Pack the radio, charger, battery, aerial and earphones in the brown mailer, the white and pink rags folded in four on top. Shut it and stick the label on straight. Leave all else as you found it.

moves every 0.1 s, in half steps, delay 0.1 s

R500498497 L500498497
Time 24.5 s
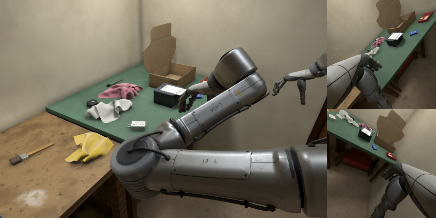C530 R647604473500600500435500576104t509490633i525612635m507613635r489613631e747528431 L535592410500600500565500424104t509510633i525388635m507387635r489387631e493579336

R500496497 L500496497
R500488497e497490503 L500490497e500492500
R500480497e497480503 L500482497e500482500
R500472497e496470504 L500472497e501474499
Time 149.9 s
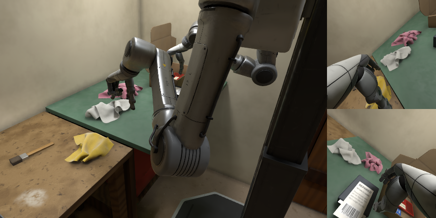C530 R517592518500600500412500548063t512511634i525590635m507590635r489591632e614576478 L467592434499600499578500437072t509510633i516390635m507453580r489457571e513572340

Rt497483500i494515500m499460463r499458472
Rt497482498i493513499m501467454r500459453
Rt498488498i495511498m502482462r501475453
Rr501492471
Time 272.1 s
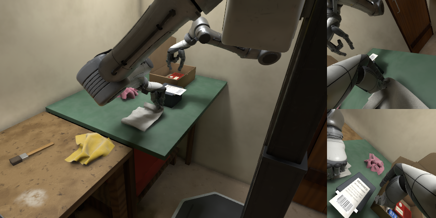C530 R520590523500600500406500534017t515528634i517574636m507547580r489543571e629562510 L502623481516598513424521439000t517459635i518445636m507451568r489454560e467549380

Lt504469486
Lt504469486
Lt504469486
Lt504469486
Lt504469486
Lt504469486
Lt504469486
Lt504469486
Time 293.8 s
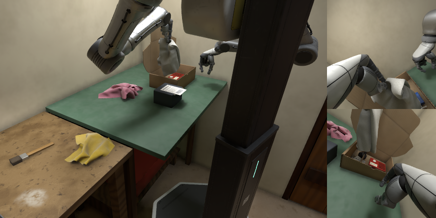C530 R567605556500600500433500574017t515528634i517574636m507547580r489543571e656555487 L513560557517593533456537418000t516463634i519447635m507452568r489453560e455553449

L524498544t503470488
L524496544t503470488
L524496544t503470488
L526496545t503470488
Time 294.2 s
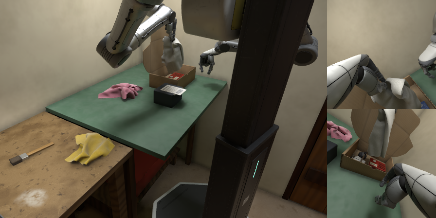C530 R567605556500600500433500574017t515528634i517574636m507547580r489543571e656555487 L519560567517593533456537418000t516463634i519447635m507452568r489453560e461550458

L526498545t503470488
L524498544t503470488
L522496541501498499500t503470488
L520496537t503470488e520480534
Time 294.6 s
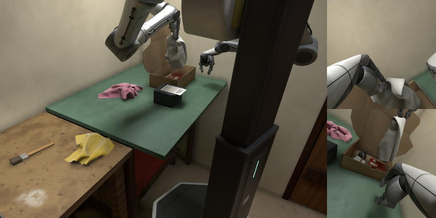C530 R567605556500600500433500574017t515528634i517574636m507547580r489543571e656555487 L525560578517593533456537418000t516463634i519447635m507452568r489453560e467546467

L516498527t503470488e507476530
L510498518t503470488e500478523
L506496508t503470488e499486513
Lt503470488
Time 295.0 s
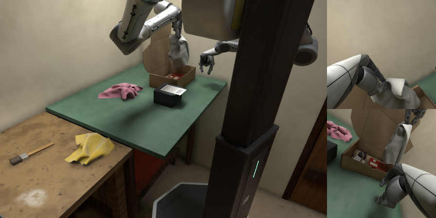C530 R567605556500600500433500574017t515528634i517574636m507547580r489543571e656555487 L528560584517593533457537418000t516463634i519447635m507452568r489453560e468542471

Lt503470488
Lt503470488
Lt503470488
Lt503470488
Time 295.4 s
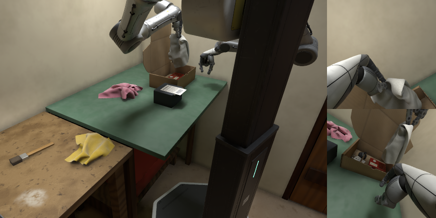C530 R567605556500600500433500574017t515528634i517574636m507547580r489543571e656555487 L528560584518593533457538418000t516463634i519447635m507452568r489453560e468542471

Lt503470488
Lt503470488
Lt503470488
Lt503470488
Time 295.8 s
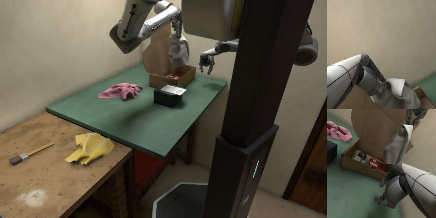C530 R567605556500600500433500574017t515528634i517574636m507547580r489543571e656555487 L528560584518593533457538418000t516463634i519447635m507452568r489453560e468542471

Lt503470488
Lt503470488
Lt503470488
Lt503470488
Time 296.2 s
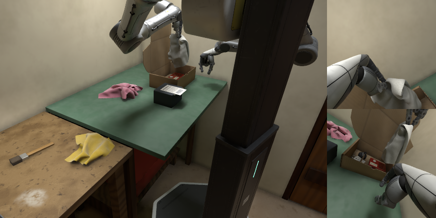C530 R567605556500600500433500574017t515528634i517574636m507547580r489543571e656555487 L528560584518593533457538418000t516463634i519447635m507452568r489453560e468542471

Lt503470488
Lt503470488
Lt503470488
Lt503470488
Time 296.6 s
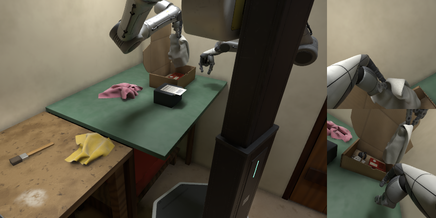C530 R567605556500600500433500574017t515528634i517574636m507547580r489543571e656555487 L528560584518593533457538418000t516463634i519447635m507452568r489453560e468542471

Lt503470488
Lt503470488
Lt503470488
L500498497t503470488
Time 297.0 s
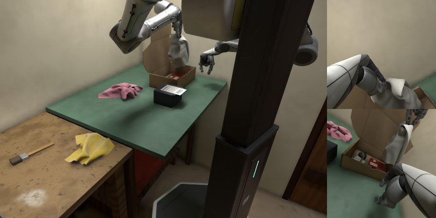C530 R567605556500600500433500574017t515528634i517574636m507547580r489543571e656555487 L528560584518593533457538418000t516463634i519447635m507452568r489453560e468542471

L500502500t503470488
L504504504t503470488e499490507
L507508510504500499500t503470488e494482511
L510512515t503470488e494480514
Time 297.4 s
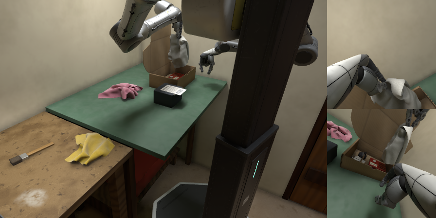C530 R567605556500600500433500574017t515528634i517574636m507547580r489543571e656555487 L529561586518592534457539418000t516463634i519447635m507452568r489453560e467540472

L511518520504500499500t503470488e500482517
L514520523506500497500t503470488e507484518
L514520523507500496500t503470488e511484517
L514520523508500497500t503470488e516486518
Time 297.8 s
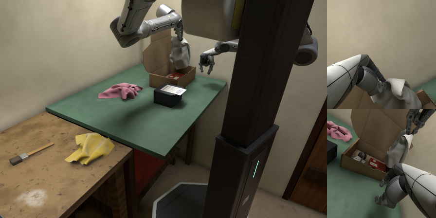C530 R567605556500600500433500574017t515528634i517574636m507547580r489543571e656555487 L532566592520591537458542419000t516463634i519447635m507452568r489453560e468536476

L514524520508500497500t503470488e519492515
L511530517506500497500t503470488e520496511
L507532510t503470488e517496511
L503534503t503470488e511494508
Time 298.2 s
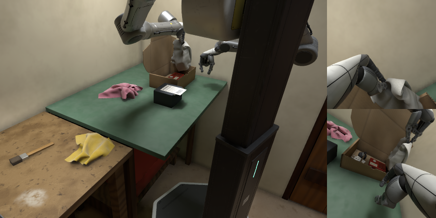C530 R567605556500600500433500574017t515528634i517574636m507547580r489543571e656555487 L535573596521589540459546421000t516463634i519447635m507452568r489453560e472535479

L499536496500500500500t503470488e506496506
L496536490499500501500t503470488e503498503
L493534487497500503500t503470488e499500501
L493534484t503470488e497500500
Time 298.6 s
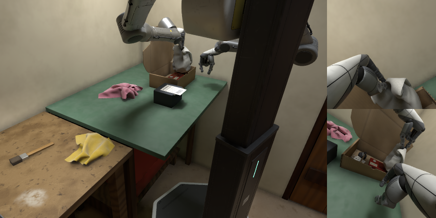C530 R567605556500600500433500574017t515528634i517574636m507547580r489543571e656555487 L534581595520590539458544421000t516463634i519447635m507452568r489453560e472535479

L490534482497500500500t503470488e497504494
L489532480496500501500t503470488
L489530477494500503500t503470488
L490526476493500504500t503470488
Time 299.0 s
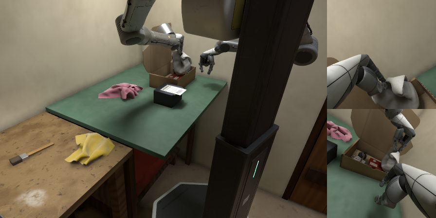C530 R567605556500600500433500574017t515528634i517574636m507547580r489543571e656555487 L531589592519591537458541419000t516463634i519447635m507452568r489453560e471536477

L488524475493500504500t503470488
L486522472492500503500t503470488
L484522470490500504500t503470488
L484520470492500506500t503470488
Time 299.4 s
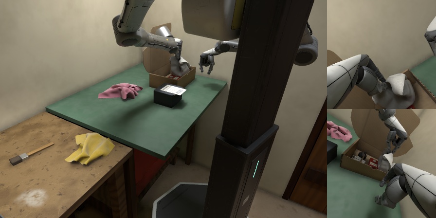C530 R567605556500600500433500574017t515528634i517574636m507547580r489543571e656555487 L528595586516594531457535417000t516463634i519447635m507452568r489453560e467536475

L484520470492502506500t503470488
L484520470490502504500t503470488
L484520470492500503500t503470488
L484520470492500503500t503470488
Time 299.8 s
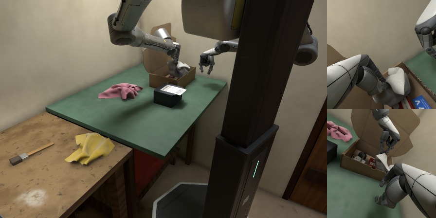C530 R567605556500600500433500574017t515528634i517574636m507547580r489543571e656555487 L525600580513596525455528415000t516463634i519447635m507452568r489453560e462536473

L484520470490500504500t503470488
L484520470492500506500t503470488
L484518470492500506500t503470488
L486518469490500504500t503470488
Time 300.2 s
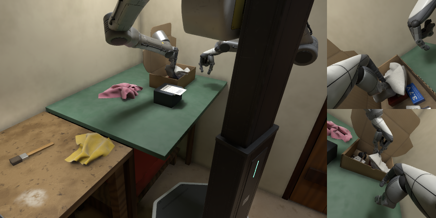C530 R567605556500600500433500574017t515528634i517574636m507547580r489543571e656555487 L521605574509598519455521413000t516463634i519447635m507452568r489453560e459535472

L483518469490500504500t503470488
L483518469489500506500t503470488
L483518469489500506500t503470488e484482504
L483516469490500504500t503470488e484482504
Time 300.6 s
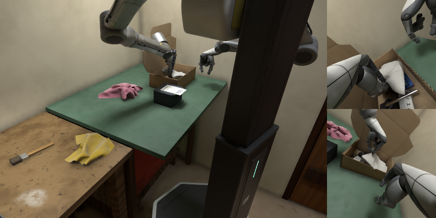C530 R567605556500600500433500574017t515528634i517574636m507547580r489543571e656555487 L517609567505599511454512412000t516463634i519447635m507452568r489453560e455533471

L484516468490500504500t503470488
L486516469489500506500t503470488
L486516472492500506500t503470488
L486512475493500504500t503470488
